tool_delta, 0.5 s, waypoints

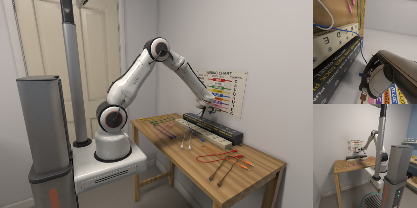R 416 319 1092, 76 48 43, -48 -1 87, 0, tips 25 52 155, 26 79 156, 9 63 90, -14 61 80, -31 59 73. Base. Camera 472, 0 24 97, 100 -1 0

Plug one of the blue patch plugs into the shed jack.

R523500512500500500501t500504498i501497498m500500500r500500500l500500500 B500500500
